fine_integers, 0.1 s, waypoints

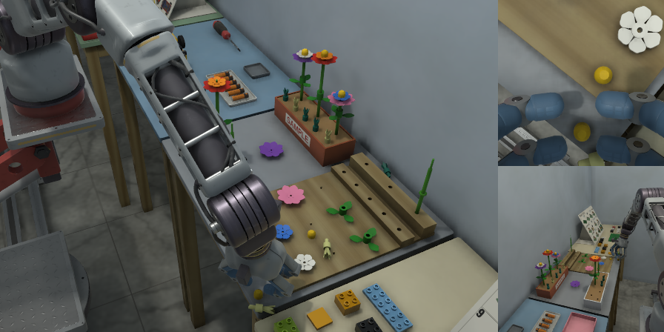R 534 -629 31, 24 21 -95, 64 -77 -1, 21, tips 18 -19 130, 18 18 130, -18 19 129, -18 -19 130. Base. Camera 282 -1105 734, 33 69 -64, 90 -43 0
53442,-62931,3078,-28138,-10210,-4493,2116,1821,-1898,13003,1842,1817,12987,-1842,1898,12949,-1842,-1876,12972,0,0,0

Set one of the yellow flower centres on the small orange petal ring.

53442,-62931,1078,-28202,-10217,-4360,2223,1821,-1898,13103,1842,1918,13087,-1842,1955,12957,-1842,-1976,13072,-1,-40,1
